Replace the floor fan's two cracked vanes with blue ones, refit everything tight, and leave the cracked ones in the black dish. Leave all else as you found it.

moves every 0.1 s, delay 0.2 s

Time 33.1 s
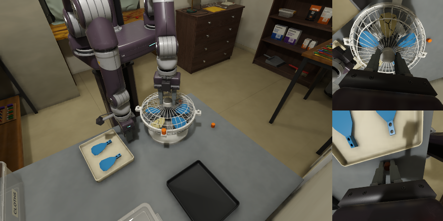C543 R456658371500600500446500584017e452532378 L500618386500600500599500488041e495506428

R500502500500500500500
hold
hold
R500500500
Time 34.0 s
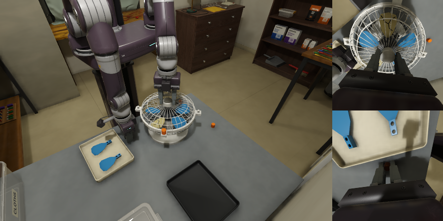C543 R456659371501600500446500584017e452532378 L500618386500600499599500488041e495506428

hold
hold
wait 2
Re503499495 Le499506497
Re507499489 Le500506498
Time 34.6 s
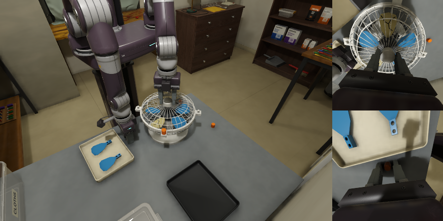C543 R456659371501600500446500584032e452532377 L500618386500600499599500488041e495506428

Re510499486 Le500506498
Re511499484 Le500506498
hold
hold
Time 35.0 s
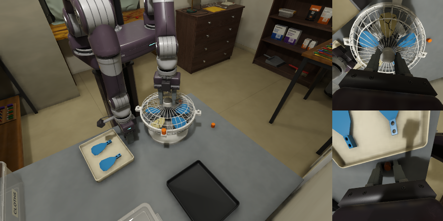C543 R456659371500600500446500584032e456532372 L500618386500600499599500488041e495506428

hold
R501499501
Re511500482
Re511500481
hold
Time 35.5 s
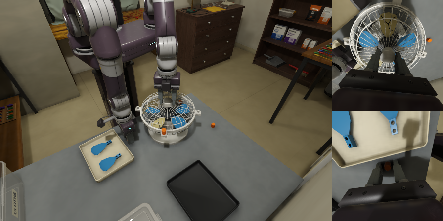C543 R456659371500600500446500584032e456532371 L500618386500600499599500488041e495506428

R500495500500499500500
R500485501500497500500
R502471500500492500500
R505457499501486500500
R509449497501482500500
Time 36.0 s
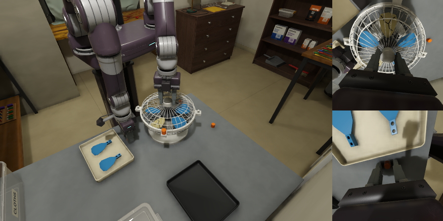C543 R456654371501600500443500582032e455525373 L500618386500600499599500488041e495506428

R515447494500480500500
R516456493500482501500
R514474495501488501500
R512487495501493500500
